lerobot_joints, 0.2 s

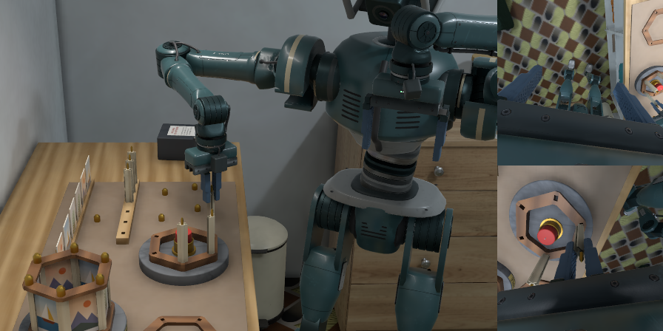R joints 40 89 -47 136 -96 85 -9, 294 -334 161, 0 0 -100, -82 57 0, 14. L joints 132 20 -112 73 -51 97 -133, 486 113 439, 0 0 -100, 0 -100 0, 110. Torso joints 476. Base. Camera 1663 298 934, -84 -33 -42, -38 93 2
{"right_j1.pos": 40.2, "right_j2.pos": 88.9, "right_j3.pos": -47.4, "right_j4.pos": 135.7, "right_j5.pos": -95.7, "right_j6.pos": 85.4, "right_j7.pos": -8.8, "right_grip.pos": 12, "left_j1.pos": 132.4, "left_j2.pos": 20.5, "left_j3.pos": -111.9, "left_j4.pos": 73.0, "left_j5.pos": -51.3, "left_j6.pos": 97.5, "left_j7.pos": -132.6, "left_grip.pos": 100, "t1.pos": 475.7, "forward.pos": 0.0, "left.pos": 0.0, "turn_left.pos": 0.0}

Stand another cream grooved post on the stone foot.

{"right_j1.pos": 40.2, "right_j2.pos": 88.9, "right_j3.pos": -47.4, "right_j4.pos": 135.7, "right_j5.pos": -95.7, "right_j6.pos": 85.3, "right_j7.pos": -8.6, "right_grip.pos": 9, "left_j1.pos": 132.4, "left_j2.pos": 20.5, "left_j3.pos": -111.8, "left_j4.pos": 73.0, "left_j5.pos": -51.3, "left_j6.pos": 97.5, "left_j7.pos": -132.6, "left_grip.pos": 100, "t1.pos": 475.7, "forward.pos": 0.1, "left.pos": 0.1, "turn_left.pos": 0.0}
